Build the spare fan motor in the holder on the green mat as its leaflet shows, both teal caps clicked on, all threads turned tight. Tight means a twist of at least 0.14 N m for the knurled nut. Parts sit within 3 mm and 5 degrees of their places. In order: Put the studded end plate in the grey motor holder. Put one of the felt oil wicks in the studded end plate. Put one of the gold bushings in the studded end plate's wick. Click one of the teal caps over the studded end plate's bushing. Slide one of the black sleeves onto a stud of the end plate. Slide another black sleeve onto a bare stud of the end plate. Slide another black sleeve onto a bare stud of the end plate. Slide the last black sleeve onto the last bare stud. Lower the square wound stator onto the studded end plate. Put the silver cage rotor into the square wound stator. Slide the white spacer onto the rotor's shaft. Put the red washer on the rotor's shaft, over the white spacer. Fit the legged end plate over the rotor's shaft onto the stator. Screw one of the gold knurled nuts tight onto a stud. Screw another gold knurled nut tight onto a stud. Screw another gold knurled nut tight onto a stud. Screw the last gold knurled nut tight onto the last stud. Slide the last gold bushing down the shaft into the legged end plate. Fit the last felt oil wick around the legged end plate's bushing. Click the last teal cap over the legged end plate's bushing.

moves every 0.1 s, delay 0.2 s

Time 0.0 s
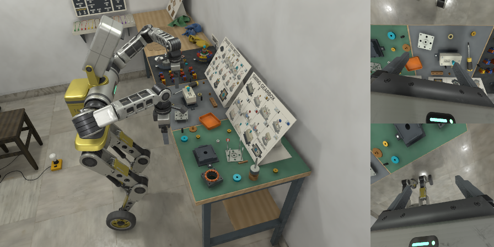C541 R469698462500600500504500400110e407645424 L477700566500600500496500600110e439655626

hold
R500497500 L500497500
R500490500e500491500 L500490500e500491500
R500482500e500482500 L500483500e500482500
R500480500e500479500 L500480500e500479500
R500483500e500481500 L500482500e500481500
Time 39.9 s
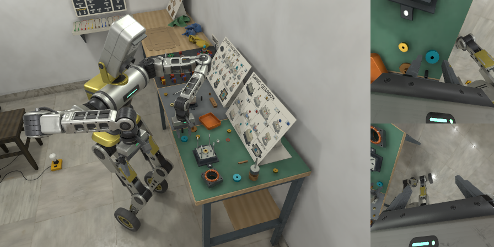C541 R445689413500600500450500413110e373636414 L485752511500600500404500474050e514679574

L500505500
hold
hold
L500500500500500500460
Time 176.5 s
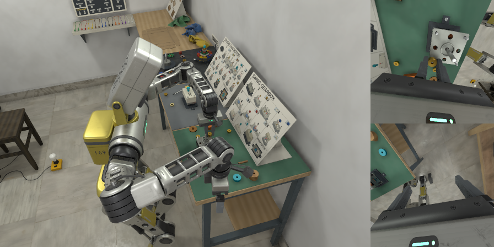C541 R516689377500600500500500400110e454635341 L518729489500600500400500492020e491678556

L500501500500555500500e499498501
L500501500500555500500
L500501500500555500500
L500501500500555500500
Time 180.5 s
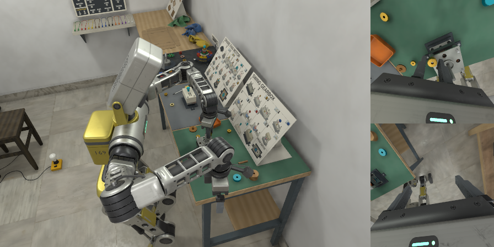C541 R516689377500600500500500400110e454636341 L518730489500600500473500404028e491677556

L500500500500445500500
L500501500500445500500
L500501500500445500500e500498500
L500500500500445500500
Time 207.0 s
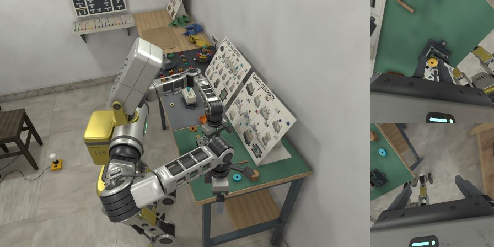C541 R516689377500600500500500400110e454635341 L521729474499600500423500436029e500679542

L500500500500445500500
L500500500500445500500
Re500500501 L500500500500446500500e500496500
L500500500500445500500
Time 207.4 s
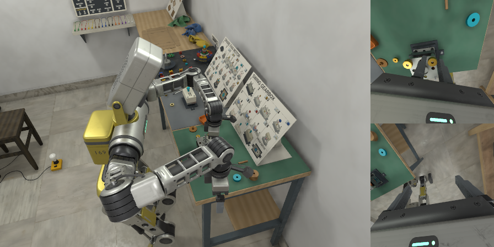C541 R516689377500600500500500400110e454635341 L521729474500600500486500401029e500679543

L500500500500445500500
L500500500500445500500
L500500500500448500500
L500500500500454500500
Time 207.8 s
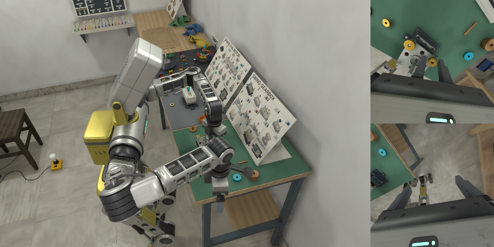C541 R516689377500600500500500400110e454635341 L521729474500600500572500431029e500678543

L500500500500467500500
L500500500500485500500
hold
hold
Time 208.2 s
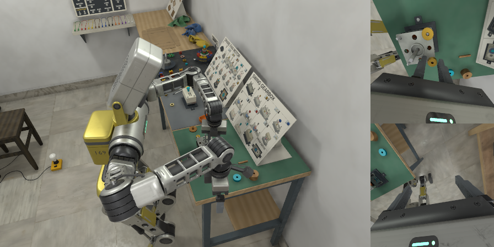C541 R516689377500600500500500400110e454635341 L521729474500600500600500491029e500678543

L500500500500500501471
hold
hold
hold
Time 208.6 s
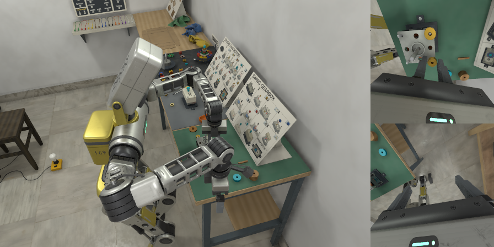C541 R516689377500600500500500400110e454635341 L521729474500600500600500494020e500678543

L500500500500503500500
L500500500500518500500
L500500500500534500500
L500500500500546500500
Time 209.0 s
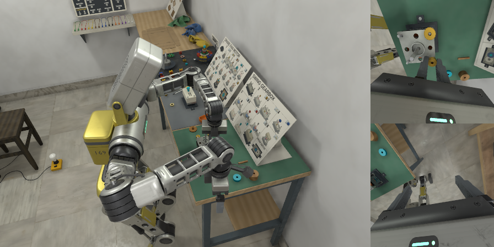C541 R516689377500600500500500400110e454635341 L521729474500600500600500492020e500678543

L500500500500552500500
L500500500500554500500e500499500
L500500500500555500500
L500500500499555500500
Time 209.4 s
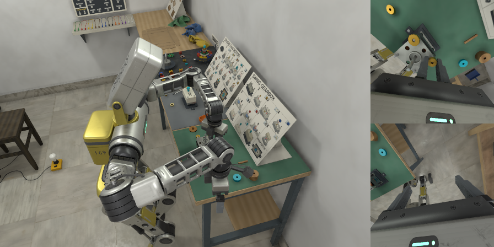C541 R516689377500600500500500400110e454635341 L522729474500600500575500434020e500679542

L500500500499555500500
L500500500500555500500
L500500500500555500500
L500500500500555500500
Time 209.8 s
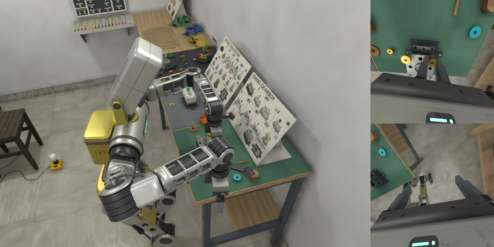C541 R516689377500600500500500400110e454635341 L522729474500600500501500400020e500679542

L500501500500555500500
L500501500499555500500e500498502
L500501500499555500500
L500501500500555500500
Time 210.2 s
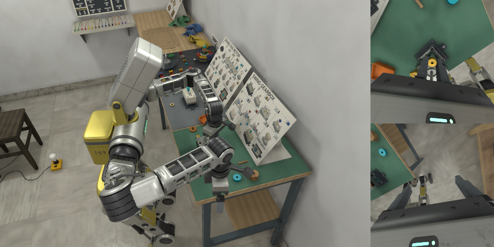C541 R516689377500600500500500400110e454635341 L522729474500600500426500433020e500679542

L500501500500555500500
L500501500500555500500
L500501500500555500500
L500501500500555500500
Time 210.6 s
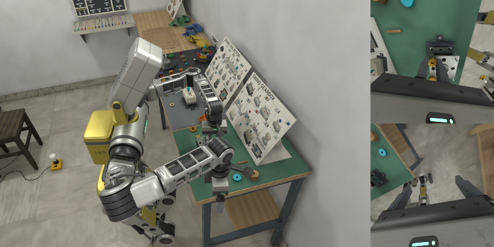C541 R516689377500600500500500400110e454635341 L521729474500600500400500500020e500679542

L500501500500555500500
L500501500500555500500
L501501500500555500500
L501501500500555500500
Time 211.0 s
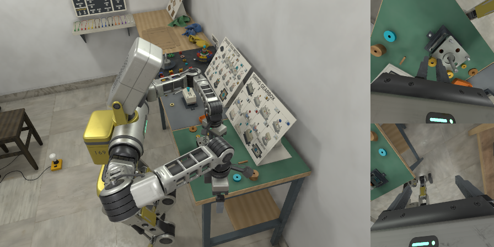C541 R516689377500600500500500400110e454635341 L521729474500600500441500581020e500680542

L501501500500555500500
L501501500500555500500
L501501500500554500500
L501501500500549500500
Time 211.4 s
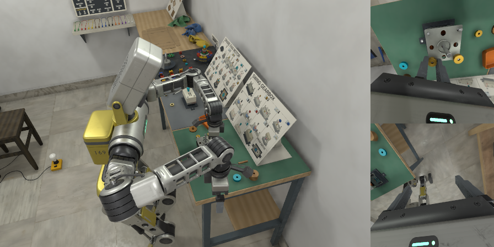C541 R516689377500600500500500400110e454635341 L521729474500600500521500598020e500680542

L500501500500541500500
L500501500500524500500
hold
L500501500500501500500
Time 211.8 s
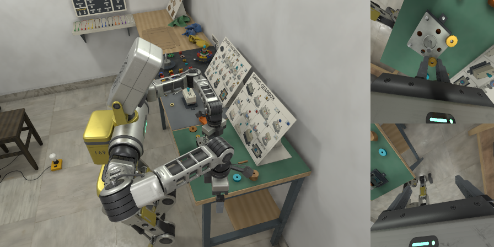C541 R516689377500600500500500400110e454635341 L521729474500600500581500558020e500680542

hold
L500501500500500500510
hold
hold
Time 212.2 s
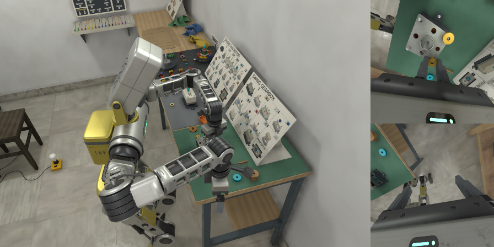C541 R516689377500600500500500400110e454635341 L521729474500600500586500552020e500681542

hold
L500499500500496500500
L501499500500482500500e500496501
L501500500500466500500
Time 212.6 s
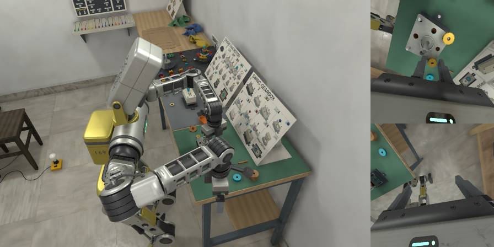C541 R516689377500600500500500400110e454635341 L521729474500600500586500552030e500681542

L500500500500454500500
L500500500500448500500
L500500499500446500500
L500500499500445500500
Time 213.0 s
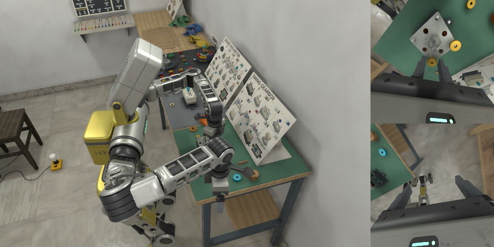C541 R516689377500600500500500400110e453635341 L522729474500600500562500579030e500680542

L500500500500445500500
L500500501500445500500
L500500500500445500500e500497502
L499500500500445500500
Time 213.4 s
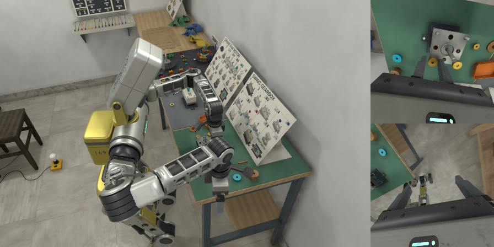C541 R516689377500600500500500400110e453635341 L522729474500600500473500596030e500680542

L500500500500445500500
L500500500500445500500
L500500500500445500500
L500500500500445500500
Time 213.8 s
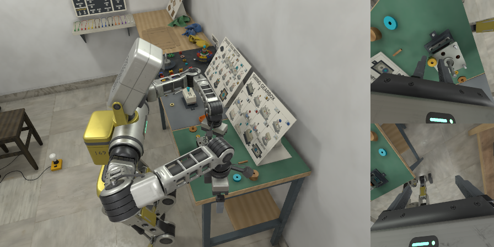C541 R516689377500600500500500400110e453635341 L521729474500600500410500544030e500679542

L500500500500445500500
L500500500500446500500
L500500500500446500500e501497500
L500500500501445500500
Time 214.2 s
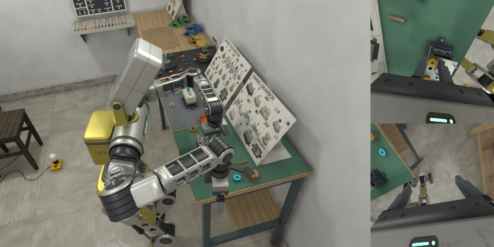C541 R516689377500600500500500400110e453635341 L521729474499600500407499463030e500680543

L500500500501445500500
L500500500500445500500
L500500500500445500500
L500500500500445500500
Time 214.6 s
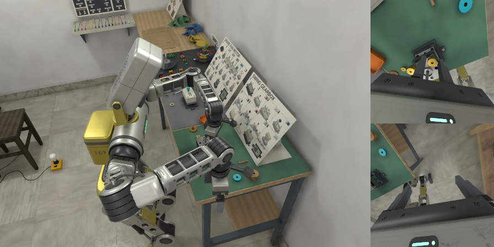C541 R516689377500600500500500400110e454635341 L521729474500600500465500406030e500679542

L500500500501445500500e499496501
L500500500501445500500
L500500500500445500500
L500500500500446500500
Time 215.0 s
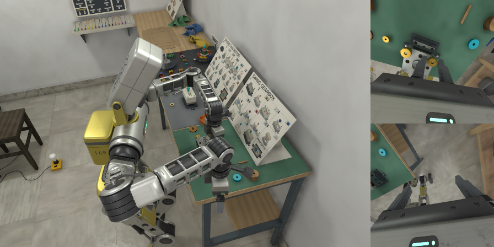C541 R516689377500600500500500400110e453635341 L521729474500600500547500412030e500679543

L500500500500451500500
L500500500500459500500
L500500500500476500500
L500500500500492500500
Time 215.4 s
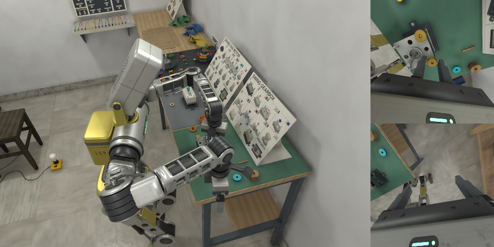C541 R516689377500600500500500400110e453636341 L521729474500600500596500473030e500678543

hold
hold
L500500500500500500470
hold
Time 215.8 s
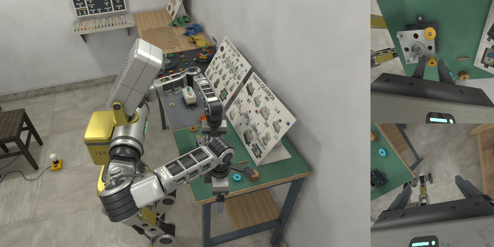C541 R516689377500600500500500400110e453636341 L521729474500600500600500494030e500678543

hold
hold
L500500500500510500500
L500500500500527500500
L500500500500541500500
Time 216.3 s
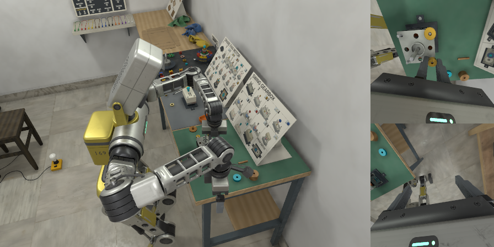C541 R516689377500600500500500400110e453636341 L521729474500600500600500494020e500678543

L500500500500549500500
L500500500500553500500
L500500500500555500500
L500500500500555500500e500498500
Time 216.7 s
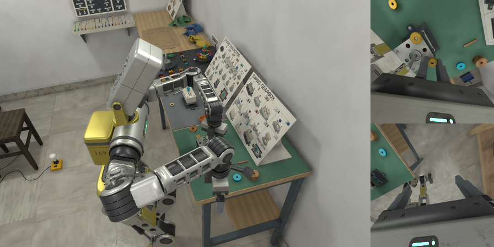C541 R516689377500600500500500400110e453636341 L521729474500600500581500442020e500679543

L500500500500555500500
L500500500500555500500
L500500500500555500500
L500500500500555500500
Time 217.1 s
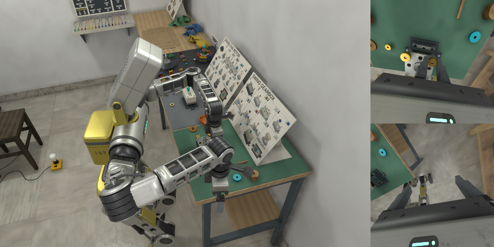C541 R516689377500600500500500400110e453635341 L522729474500600500521500402020e500679543

L500500500500555500500
L500500500500555500500
L500500500500555500500
L500500500500555500500
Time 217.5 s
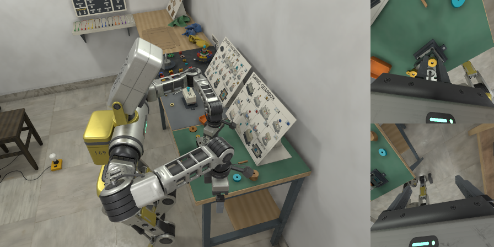C541 R516689377500600500500500400110e454635341 L522729474500600500433500425020e500679542

L500500500500555500500
L500500500500555500500
L500500500500555500500e500497501
L500500500500555500500
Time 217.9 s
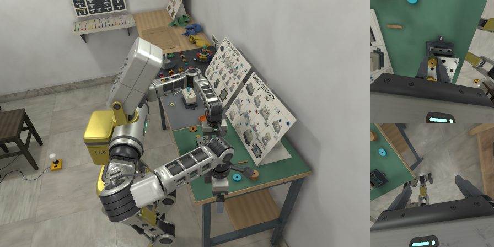C541 R516689377500600500500500400110e454635341 L521729474500600500400500500020e500680542

L500500500500555500500
L500500500500555500500
L500501500500555500500
L500501500500555500500
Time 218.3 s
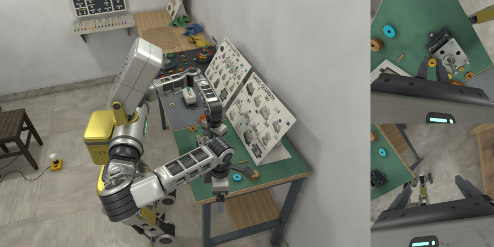C541 R516689377500600500500500400110e454635341 L521729474500600500433500575020e500679542

L500501500500555500500
L500501500500555500500
L500501500500555500500
L500501500500552500500
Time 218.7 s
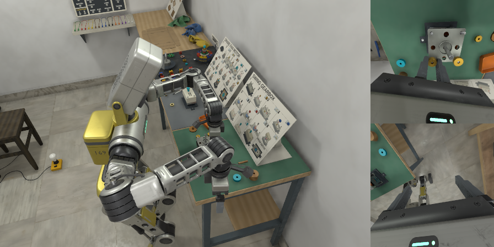C541 R516689377500600500500500400110e454635341 L521729474500600500511500599020e500680543

L500501500500546500500
L500501500500533500500
L500501500500515500500
hold
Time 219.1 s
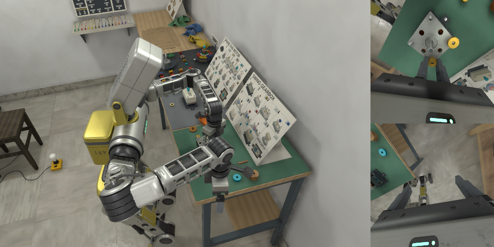C541 R516689377500600500500500400110e454635341 L521729474500600500578500563020e500680543

hold
L500501500500500500510
hold
hold
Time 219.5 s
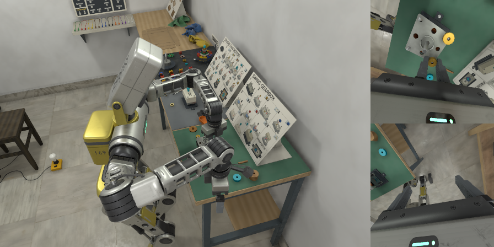C541 R516689377500600500500500400110e454635341 L521729474500600500585500552020e500681543

hold
L500499500500497500500
L500499500500482500500
L501500500500466500500e500496501
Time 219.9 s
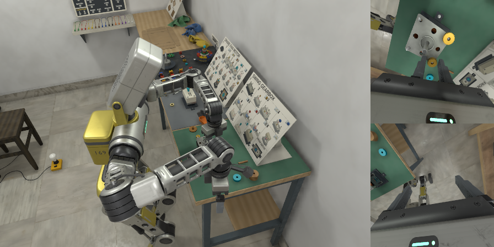C541 R516689377500600500500500400110e454635341 L521730474500600500586500552030e500681543

L500500500500454500500
L500500500500448500500
L500499500500446500500
L500500500500445500500
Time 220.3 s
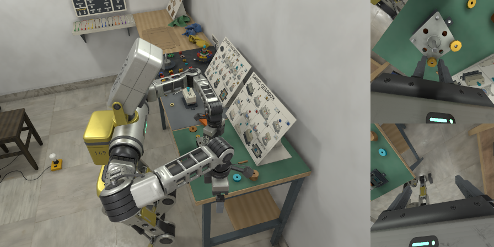C541 R516689377500600500500500400110e453635341 L521730474500600500553500584030e500680543

L500500499500445500500
L500500499500445500500
L500500500500445500500
L500500501500445500500
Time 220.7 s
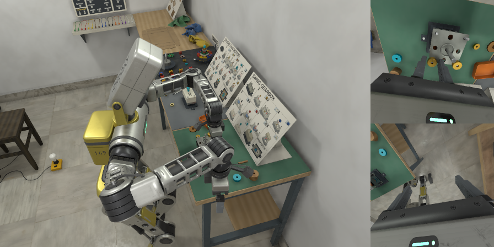C541 R516689377500600500500500400110e453635341 L521730474500600500473500596030e500680542

L500500500500445500500e500497501
L500500500500445500500
L500500500500445500500
L500500500500445500500
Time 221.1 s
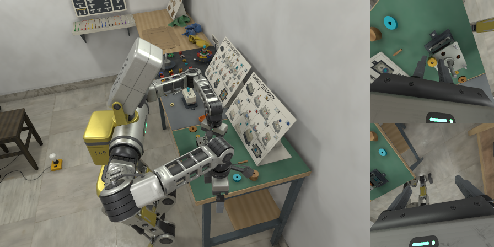C541 R516689377500600500500500400110e453635341 L521730474500600500410500544030e500680542

L500500500500445500500
L500500500500445500500
L500500500500445500500
L500500500500445500500
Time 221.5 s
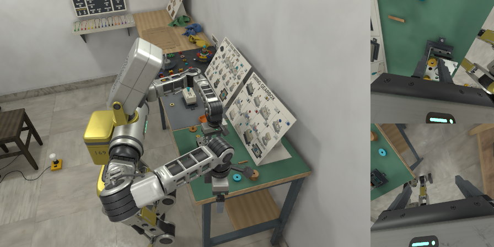C541 R516689377500600500500500400110e453635341 L521730474500600500407500463030e500680542

L500500500500445500500e501497500
L500500500500446500500
L500500500501446500500
L500500500501445500500
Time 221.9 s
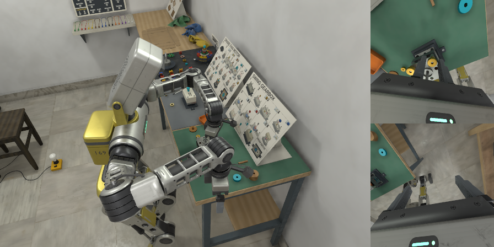C541 R516689377500600500500500400110e453635341 L521730474500600500466499406030e500679543

L500500500500445500500
L500500500500445500500
L500500500500445500500e501498500
L500500500500446500500
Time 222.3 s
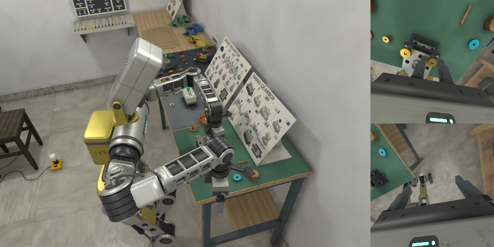C541 R516689377500600500500500400110e454635341 L521730474500600500547500412030e500679543

L500500500500451500500
L500500500500459500500
L500500500500476500500
L500500500500492500500
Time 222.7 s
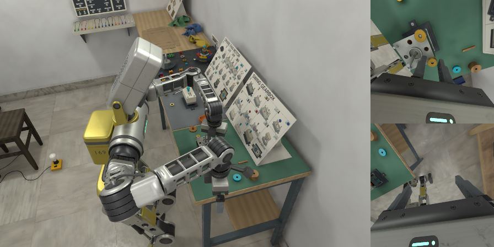C541 R516689377500600500500500400110e454635341 L521730474500600500596500472030e500679543

hold
hold
L500500500500500500470
hold
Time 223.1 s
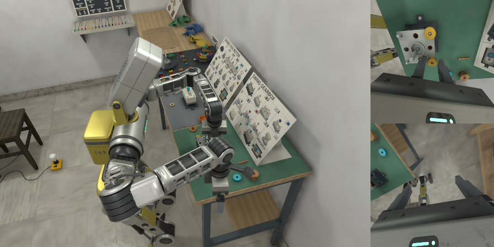C541 R516689377500600500500500400110e454635341 L522730474500600500600500494030e500679543

hold
hold
L500500500500510500500
L500500500500526500500
L500500500500540500500
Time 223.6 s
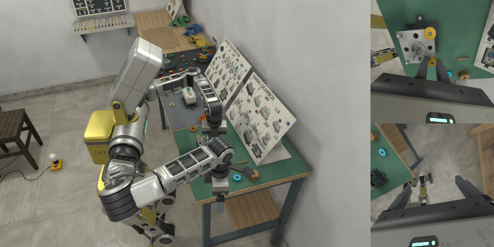C541 R516689377500600500500500400110e454635341 L521729474500600500600500494020e500679543

L500500500500550500500
L500500500500554500500e501498499
L500500500500555500500
L500500500500555500500
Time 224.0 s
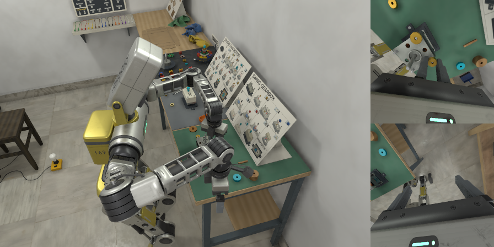C541 R516689377500600500500500400110e454635341 L521730474500600500581500442020e500679543

L500500500500555500500
L500500500500555500500
L500500500500555500500
L500500500500555500500
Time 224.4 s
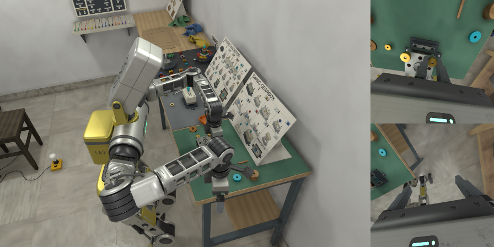C541 R516689377500600500500500400110e454635341 L521730474500600500521500402020e500679543

L500500500500555500500
L500500500500555500500
L500501500500555500500
L500501500500555500500
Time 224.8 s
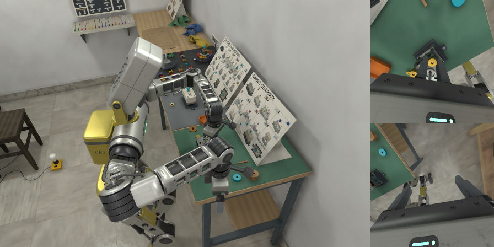C541 R516689377500600500500500400110e454635341 L521730474500600500433500426020e500680543

L500501500500555500500
L500501500500555500500e500498501
L500501500500555500500
L500501500500555500500
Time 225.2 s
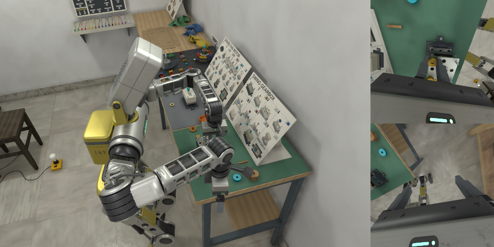C541 R516689377500600500500500400110e454635341 L521730474500600500400500500020e500680542

L500501500500555500500
L500501500500555500500
L500501500500555500500
L500501500500555500500
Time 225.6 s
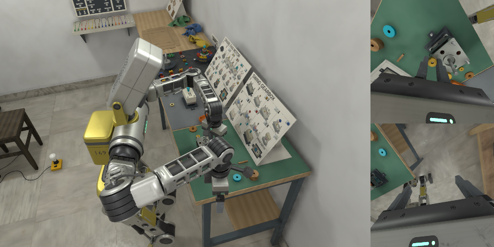C541 R516689377500600500500500400110e453635341 L521730474500600500433500575020e500680542

L500501500500555500500
L500501500500555500500
L500501500500555500500
L500501500500551500500
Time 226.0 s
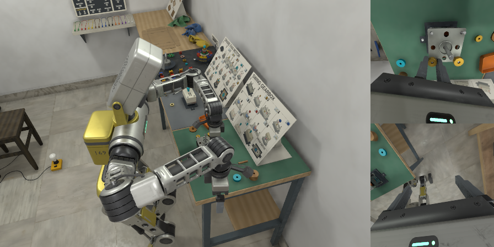C541 R516689377500600500500500400110e453635341 L521730474500600500511500599020e500680543

L500501500500546500500e500496501
L500501500500533500500
L500501500500515500500
hold
